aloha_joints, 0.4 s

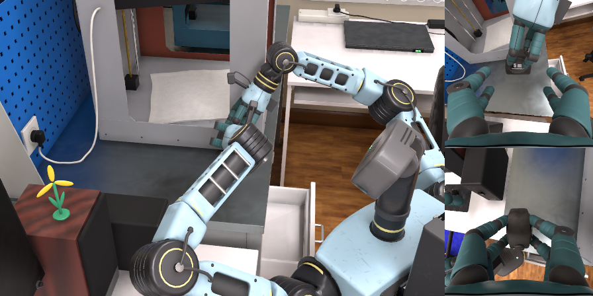R joints 120 21 -88 71 -55 78 -84, 519 28 1008, 15 55 -82, 78 -58 -24, 25, tips 19 -21 130, 19 21 131, -19 21 131, -19 -20 131. L joints 150 54 -104 126 -83 57 -59, 445 76 1042, 73 -42 -54, -63 -73 -28, 87, tips 19 51 131, 19 -52 131, -19 -52 131, -19 52 131. Torso joints 449. Camera -367 716 1773, 65 -48 -59, -60 -80 -1
[2.616, 0.951, -1.815, 2.198, -1.451, 0.997, -1.029, 0.78, 0.019, 0.051, 0.131, 0.019, -0.052, 0.131, -0.019, -0.052, 0.131, -0.019, 0.052, 0.131, 2.097, 0.363, -1.534, 1.231, -0.963, 1.362, -1.460, 0.23, 0.019, -0.021, 0.130, 0.019, 0.021, 0.131, -0.019, 0.021, 0.131, -0.019, -0.020, 0.131, 0.449]

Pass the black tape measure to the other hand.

[2.500, 0.833, -1.877, 2.129, -1.612, 0.890, -0.955, 0.79, 0.019, 0.052, 0.131, 0.019, -0.052, 0.131, -0.019, -0.052, 0.131, -0.019, 0.052, 0.131, 2.099, 0.364, -1.533, 1.232, -0.963, 1.363, -1.459, 0.09, 0.019, 0.005, 0.119, 0.019, -0.018, 0.108, -0.019, -0.018, 0.108, -0.019, 0.017, 0.109, 0.450]
